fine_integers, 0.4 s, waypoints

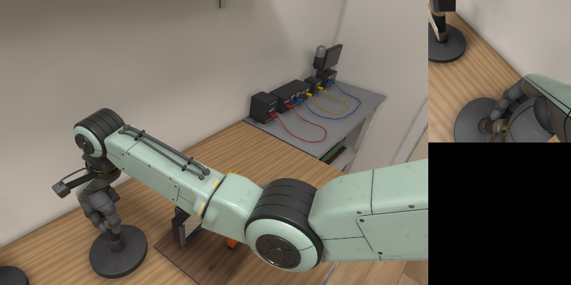R 748 105 110, -37 2 -93, 93 -3 -37, 21, tips 20 35 148, 31 73 149, 8 77 150, -13 52 68. Base. Camera 336 297 641, 45 -67 -59, -82 -58 3
74817,10511,11002,-20362,-19775,3755,2105,1990,3514,14781,3106,7326,14925,817,7732,14965,-1341,5184,6764,0,0,0

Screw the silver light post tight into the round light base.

74770,10230,11006,-24926,-12139,2467,605,2239,6355,13777,2871,6041,14490,765,6125,14248,-1340,5192,6767,-8,0,-3
